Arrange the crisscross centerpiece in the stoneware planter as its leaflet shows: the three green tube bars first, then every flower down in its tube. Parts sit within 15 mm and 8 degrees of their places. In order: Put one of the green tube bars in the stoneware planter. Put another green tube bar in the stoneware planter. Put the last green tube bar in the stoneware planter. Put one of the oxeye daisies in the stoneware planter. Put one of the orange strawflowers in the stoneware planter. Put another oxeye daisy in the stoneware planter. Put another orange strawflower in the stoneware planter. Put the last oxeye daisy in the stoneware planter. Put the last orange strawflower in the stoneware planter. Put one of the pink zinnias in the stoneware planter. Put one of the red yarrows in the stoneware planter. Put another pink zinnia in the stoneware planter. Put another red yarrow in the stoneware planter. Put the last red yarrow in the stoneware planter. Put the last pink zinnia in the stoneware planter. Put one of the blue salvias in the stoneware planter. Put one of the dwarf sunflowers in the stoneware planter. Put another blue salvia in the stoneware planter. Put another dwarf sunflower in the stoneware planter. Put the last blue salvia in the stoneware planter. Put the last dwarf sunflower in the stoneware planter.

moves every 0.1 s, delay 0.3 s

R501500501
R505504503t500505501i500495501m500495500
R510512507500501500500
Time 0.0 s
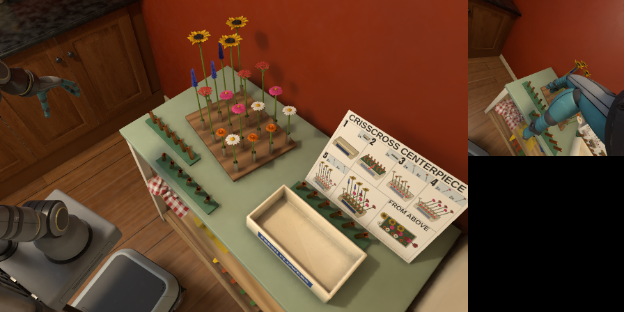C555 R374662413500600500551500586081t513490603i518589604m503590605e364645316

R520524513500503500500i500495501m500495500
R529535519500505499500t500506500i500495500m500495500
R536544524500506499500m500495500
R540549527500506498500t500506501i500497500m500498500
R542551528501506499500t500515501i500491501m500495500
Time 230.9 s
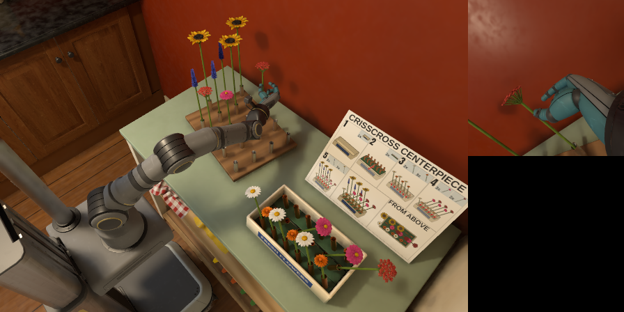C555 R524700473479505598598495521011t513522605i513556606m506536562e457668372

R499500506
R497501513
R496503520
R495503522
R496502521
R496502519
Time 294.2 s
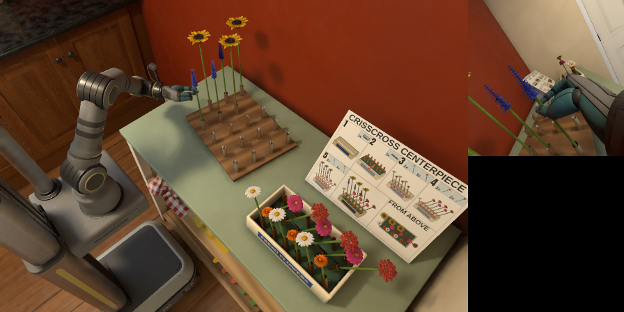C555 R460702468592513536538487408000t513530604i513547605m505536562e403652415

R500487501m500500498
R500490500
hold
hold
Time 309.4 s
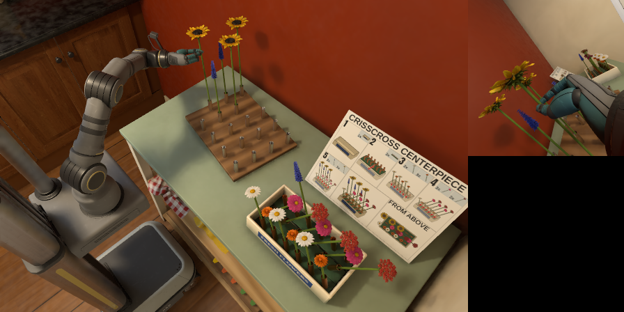C555 R464682497585503553553487416000t513532604i514547605m505537558e403658422

R498464503
R498458503
R498461501
R498469495500501500500
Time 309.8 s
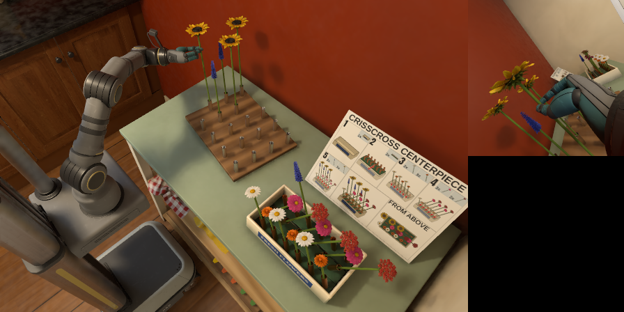C555 R464679498585503553553487416000t513532604i514547605m506537558e403657422

R496477480500503499500
R495480464500504498500
R494481447500505498500
R494482435t502505499
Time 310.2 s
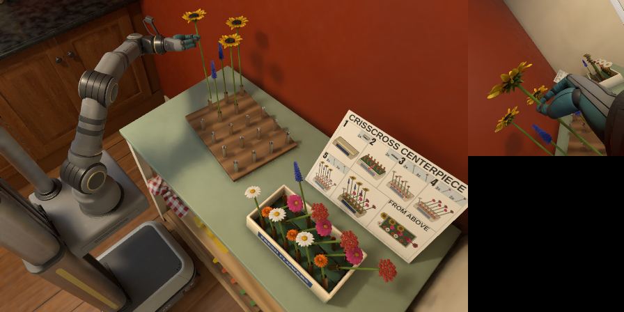C555 R463667498585503553552487416000t512532604i514547605m506537558e401655420

R493483429500504499500
R493484426500504499500
R494485425500504499500
R496486425500504499500
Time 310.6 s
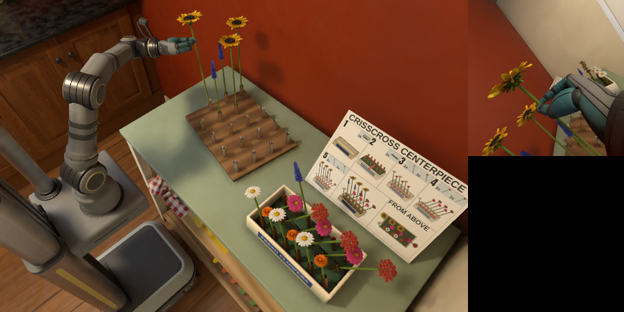C555 R461662485587501549549486414000t513532604i514547605m506537558e397647409

R500488425500505499500
R505489426500506499500
R513492427500508498500
R521493429500510498500
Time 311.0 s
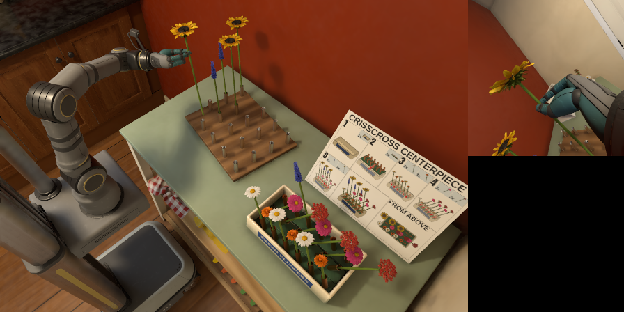C555 R459656459589500547546485412000t514532604i514547605m506537558e385640391

R530496433500512497500
R538499437500513496500
R545502443500515495500
R552505448500516494500
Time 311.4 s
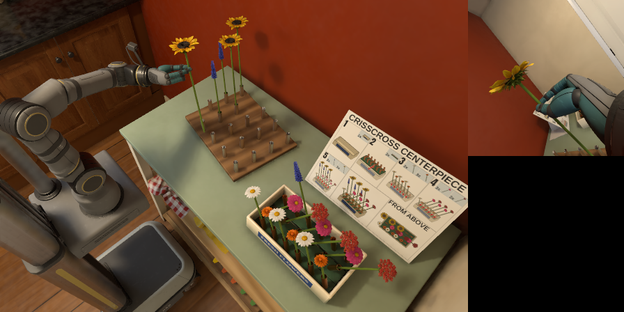C555 R462653436592498539538484409000t514532604i514547605m506537558e373640377

R557507454500517493500
R562508459500517493500
R564510464500518493500
R566511467499518493500
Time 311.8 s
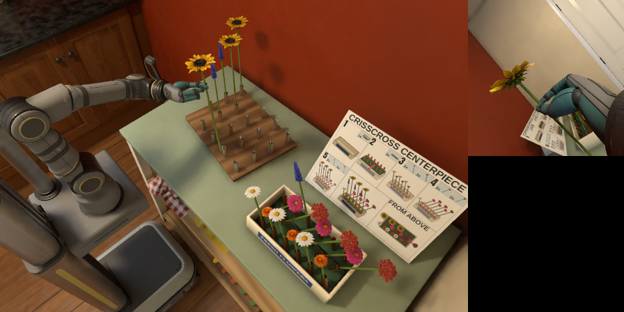C555 R474654419596493527525482405000t514532604i514547605m506537558e373640377

R567512468499519493500
R567513468499519492500
R566514469500519492500
R563515471500518492500
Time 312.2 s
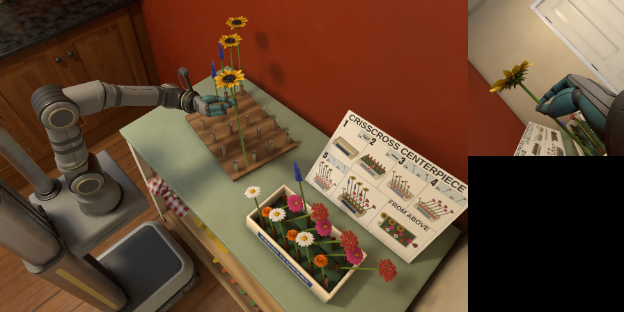C555 R494656407599486508505481402000t514532604i514547605m506537558e389640386

R552516476499516493500
R539515482499513495500
R523511489
R511506495500504498500
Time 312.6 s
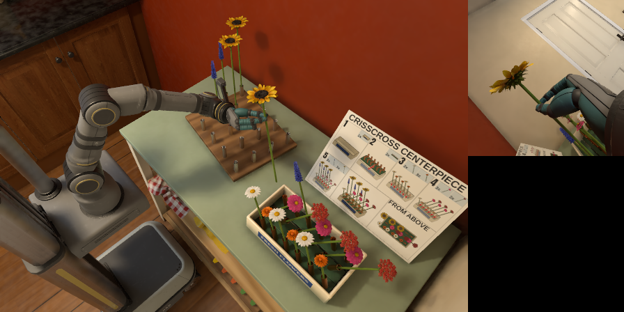C555 R517661395596477485480481404000t514532604i514547605m506537558e410647395

hold
hold
hold
hold
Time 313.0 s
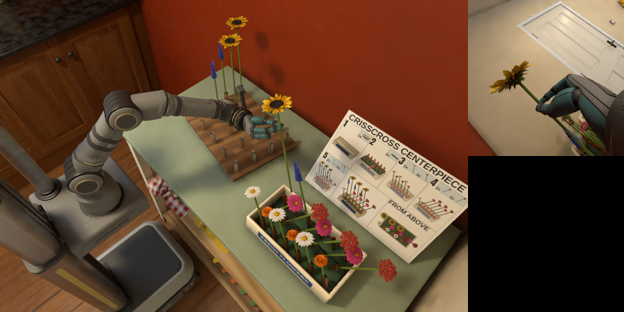C555 R525664391593473476471482406000t514532604i514547605m506537558e422656399

hold
R500499501
hold
hold
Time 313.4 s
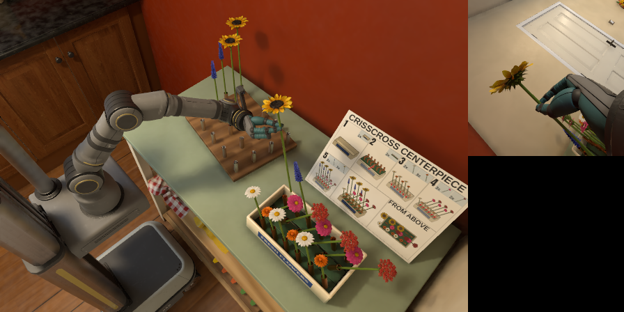C555 R525664391593473476470482406000t514532604i514547605m506537558e422656399

hold
R502504499
R503510497
R505515495
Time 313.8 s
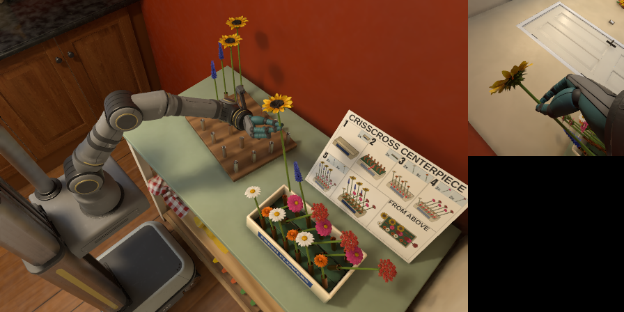C555 R525664391593473476471482406000t514532604i514547605m506537558e422656399

R506517494499500499500
R506517494
R506517494
R506516494
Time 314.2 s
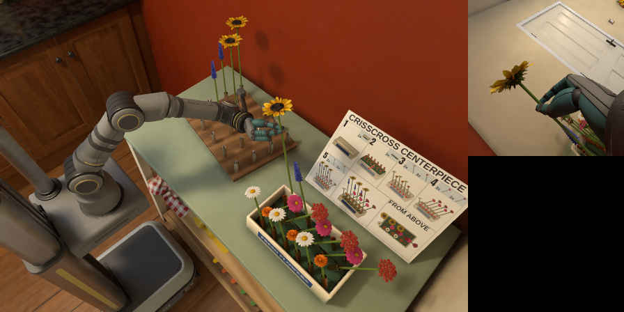C555 R526667390593473476471482406000t514532604i514547605m506537558e423657399

R506515494500500499500
R505514495t500504499
R504512496
hold
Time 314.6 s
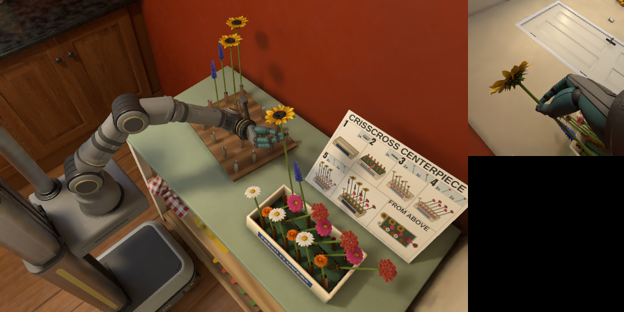C555 R528672388593472476470481406000t514532604i514547605m506537558e426660399

hold
hold
hold
R501505500500500499500
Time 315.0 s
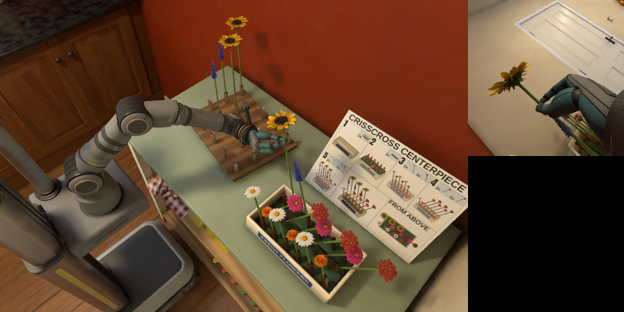C555 R529676387593471476470481406000t513532605i514547605m506537558e428662400

R502509500501499498500
R503513499
R503514497
R503515496
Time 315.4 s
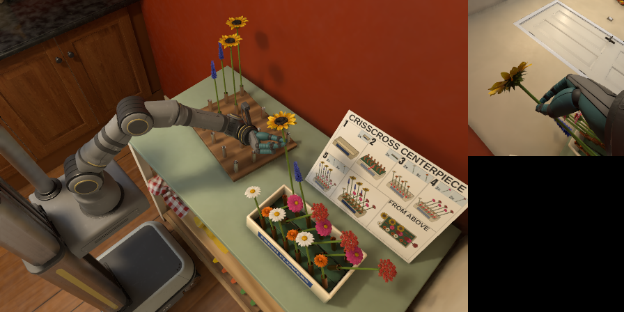C555 R529676387593471476470482406000t513532605i514547605m506537558e428662400

R503517495
R504519494
R504520493500500499500
R505521493
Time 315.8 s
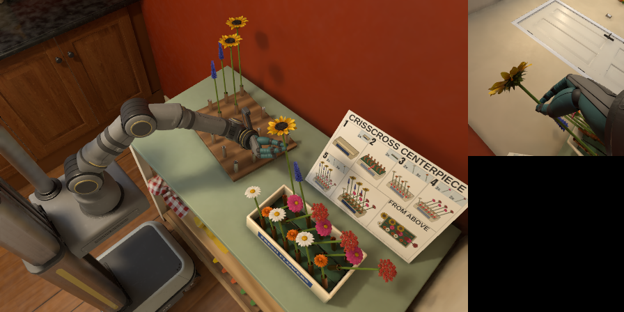C555 R530681386592469477471483406000t513532605i514547605m506537558e430664400

R504519494
R503514496
hold
hold
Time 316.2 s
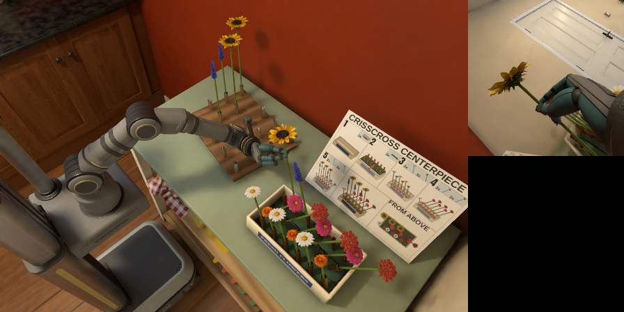C555 R531687384592469477471483406000t513532605i514547605m506537558e433668400

hold
R500500500
hold
Rt500502499i500497499
Rt501500500i500499500
Rt500499500i500501500
Rt500498500i500502500
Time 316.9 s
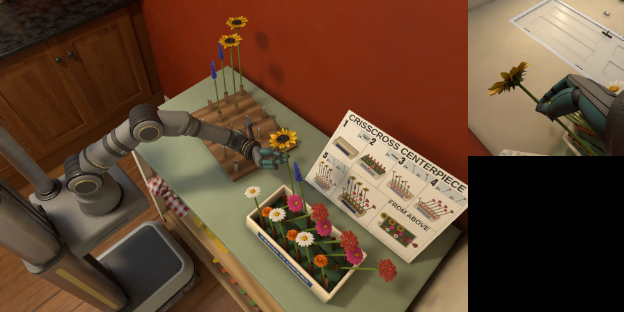C555 R532690383592469477471483406000t513532605i514547605m506537558e434670400

Rt500498500i500503500
Rt500497500i500503500
Rt500495500i499505500m500500502
Rt500496500
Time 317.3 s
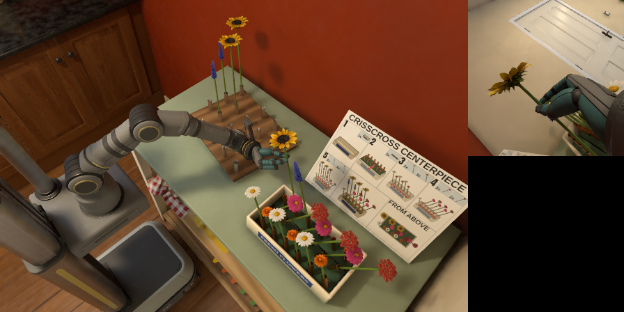C555 R532690383592469477471483406000t513530605i514548605m506537558e434670400

hold
Rm500500502
R496501501
R488504503m500500502
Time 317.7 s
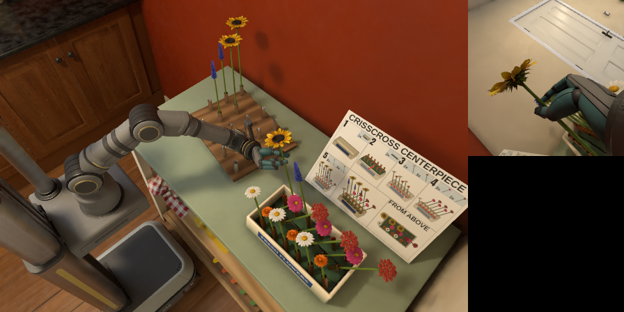C555 R532690383592469477471483406006t513526605i513552605m506536559e434670400

R478507506
R470510508e490486499
R466510512500498501500t500498500i500502500
R467508517501496502500
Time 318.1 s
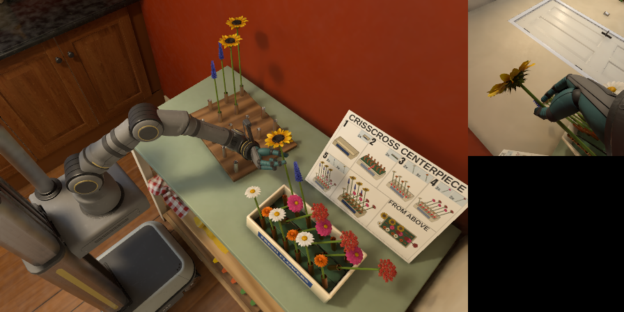C555 R530691384592469477471483406007t513525605i513554605m506536561e434669400

R467507528501492504500t500498500i500502500
R464506541501489505500
R460505552500487507500
R458505558500486507500
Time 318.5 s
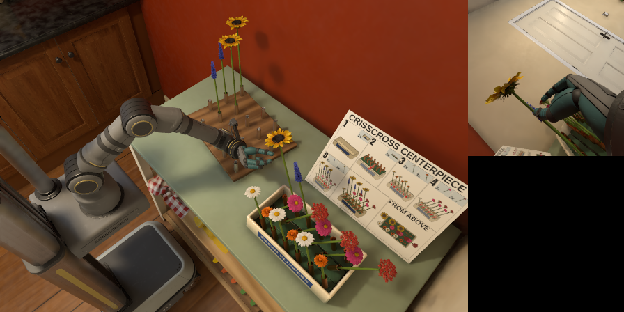C555 R520694388593470479473483405010t513523605i513555605m506537562e430664400

R458504560500486508500
R459505562501486508500
R459504562501486507500
R459504562501486507500
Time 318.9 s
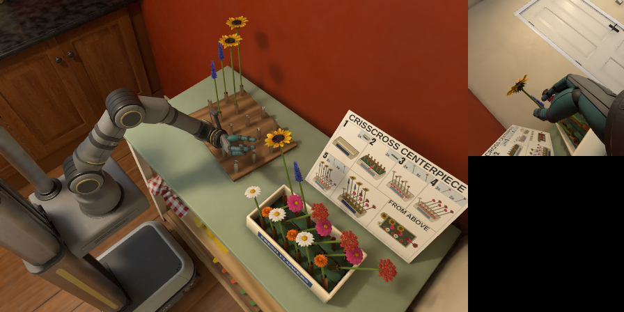C555 R509696402597476491486482403011t513523605i513556605m506537562e422658403

R460505562500487507500
R460505562500488506500
R460506563500489506500
R460505563501489505500
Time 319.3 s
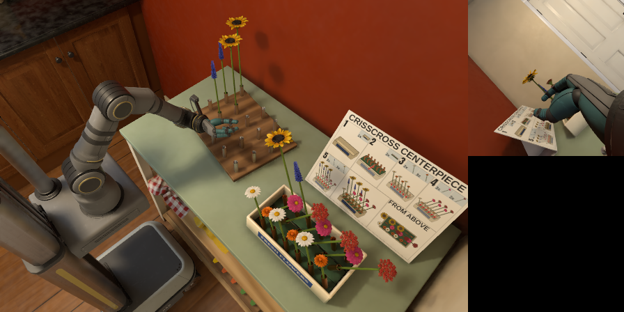C555 R496697422599484506503483402011t513523605i513556605m506537562e415654406

R460506563501490506500
R460506563500490505500
R462506562500490506500
R465506561500489505500
